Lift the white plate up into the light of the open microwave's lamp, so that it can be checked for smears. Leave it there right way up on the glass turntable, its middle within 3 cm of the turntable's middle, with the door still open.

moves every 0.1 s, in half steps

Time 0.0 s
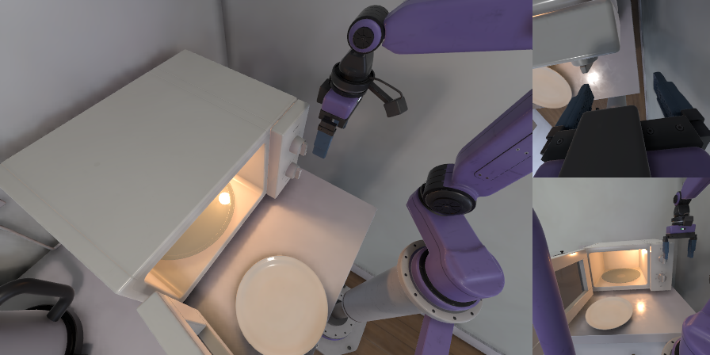C557 R541599344500600500555500584094e597526311

hold
R499508490501500503500
R498522476503502507497
R494538459504502512500
R487552443507504516484
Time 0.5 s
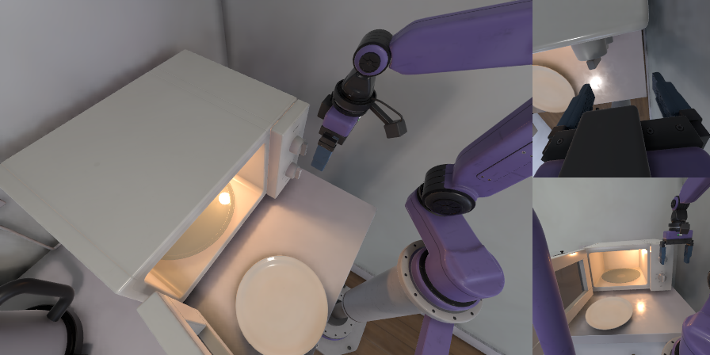C557 R540604339495600502556501583091e600526309

R478558431506504517500
R467556427504504521477
R456554429503504523500e489500510
R446552435503506523477e464496521
R438550444502506524500e442492519
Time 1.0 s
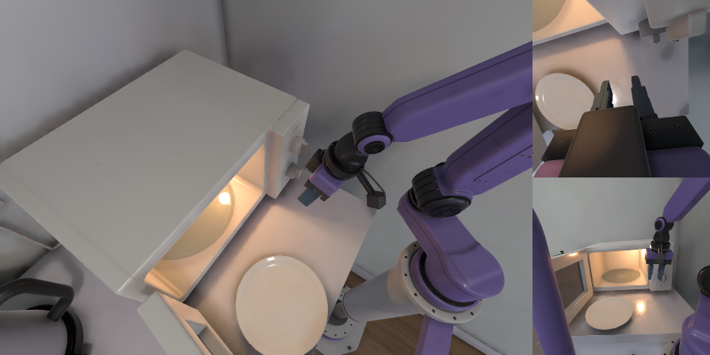C557 R530619320476597508559508581031e599526310

R433550453498504527500e429494509
R442544461494500526494e432498501
R462530470491498518500e452502499
R476520481493498512500
R480518486493498512500
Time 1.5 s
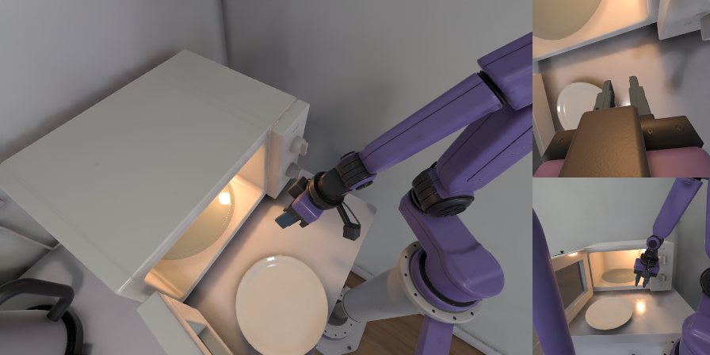C557 R516630310457590503556524579026e584526311

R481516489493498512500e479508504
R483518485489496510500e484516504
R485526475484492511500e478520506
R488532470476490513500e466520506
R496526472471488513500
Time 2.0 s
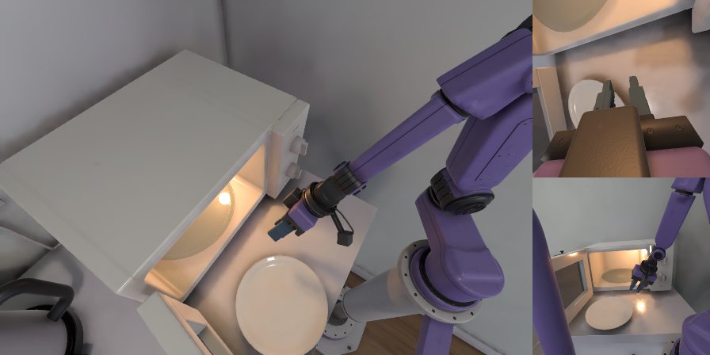C557 R512637304447584486547543577026e576529312

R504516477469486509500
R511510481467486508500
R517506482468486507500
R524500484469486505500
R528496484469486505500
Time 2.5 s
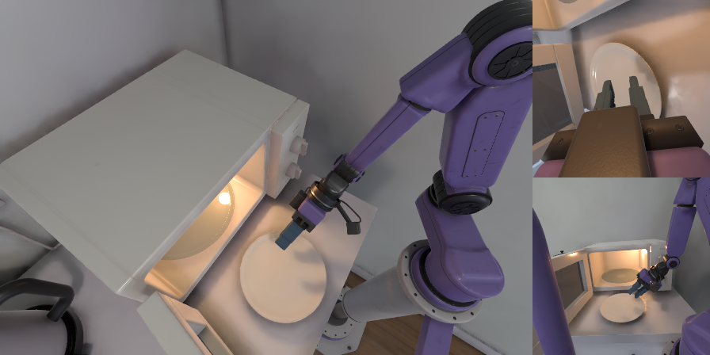C557 R517638299446571455534567566026e568533319

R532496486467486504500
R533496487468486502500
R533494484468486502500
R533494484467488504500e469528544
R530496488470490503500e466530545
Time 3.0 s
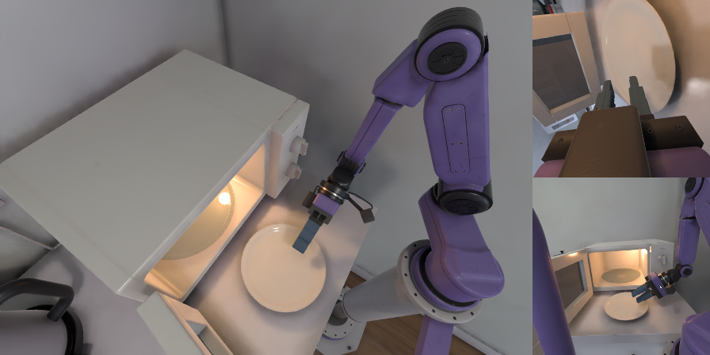C557 R526637295451551429524586545026e562540330

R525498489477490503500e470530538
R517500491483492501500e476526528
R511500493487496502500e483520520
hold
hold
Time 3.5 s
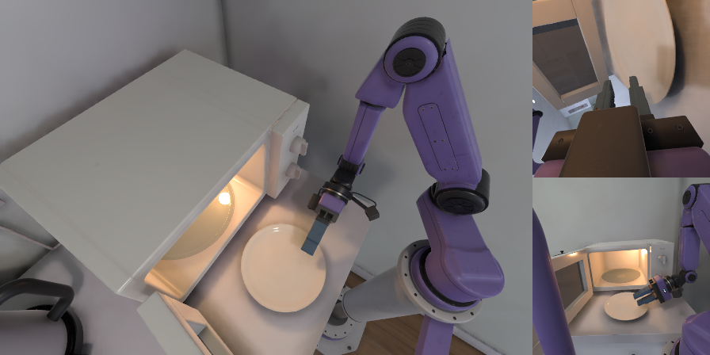C557 R530637293454541422521591536026e557546337

hold
R505502519
R510502538500502500500e513504536
R512504554500506500500e517504550
R513508561500508500500e524508554
R512514558500508500500e521514550
